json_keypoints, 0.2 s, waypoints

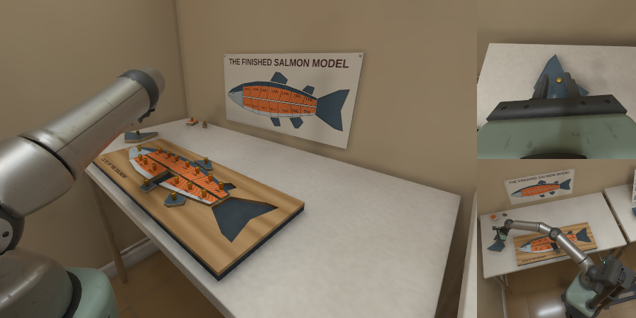R 829 187 903, 37 57 -73, 84 -54 0, 32. Base. Camera -146 -339 1172, 91 7 -42, 7 -100 -2
{"arm": {"points": [784.8, 118.2, 991.3, 807.1, 200.7, 903.2, 850.7, 172.9, 903.4]}, "base": [0.0, 0.0, 0.000]}

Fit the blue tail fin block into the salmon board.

{"arm": {"points": [794.4, 120.4, 989.8, 813.3, 205.1, 903.0, 858.3, 179.5, 903.2]}, "base": [0.0, -0.1, 0.000]}
